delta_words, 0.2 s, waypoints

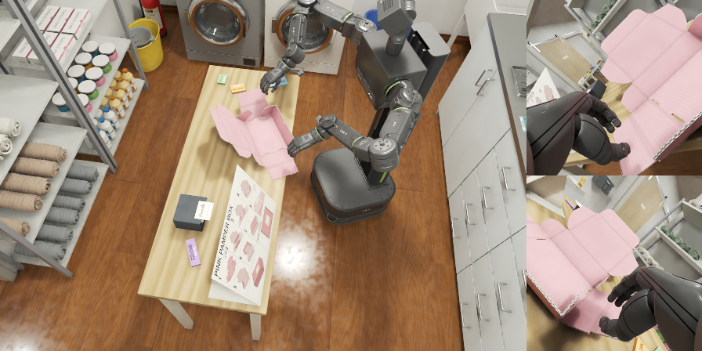R 40 1334 1259, -22 97 -13, -81 -25 -54, 24, tips 13 23 103, 18 58 105, 3 60 105, -10 61 102, -23 64 92. L 144 1365 947, -28 96 -9, 91 30 28, 24, tips 13 -21 105, 17 -57 105, 4 -57 105, -10 -58 102, -23 -60 91. Base. Camera 1448, 1 86 52, 100 -1 0

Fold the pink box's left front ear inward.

R right 32 up 3 near 25 tipaway 1 ccw 3 tipright 2 open 6t499495501i500503501m500500501r500500500l500499500 L right 7 down 5 near 59 tipnear 1 ccw 4 tipleft 3 open 1t500500500i500500500m500500500r500500500
